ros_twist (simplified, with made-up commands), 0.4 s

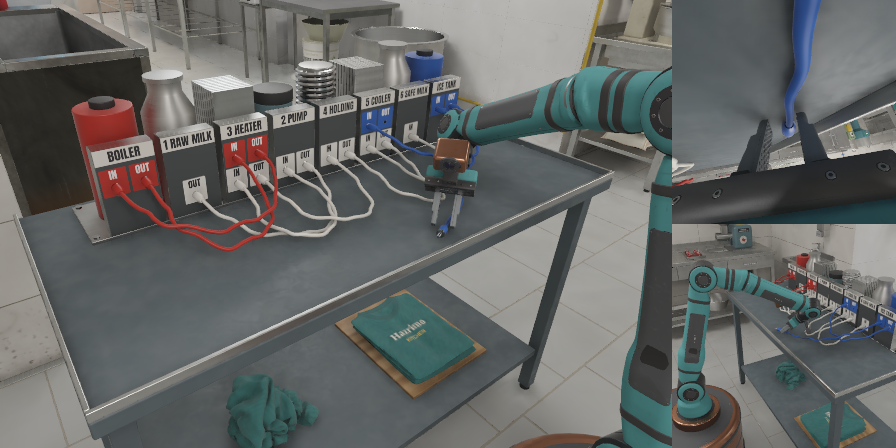R 565 177 16, -62 36 -70, -52 -85 2, 30. Camera -304 639 568, 84 -21 -51, -23 -97 2

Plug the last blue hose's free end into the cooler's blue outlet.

twist: {linear: {x: -0.024, y: 0.014, z: 0.005}, angular: {x: 0.02, y: -0.03, z: -0.22}}
gripper: {position: 0.030}
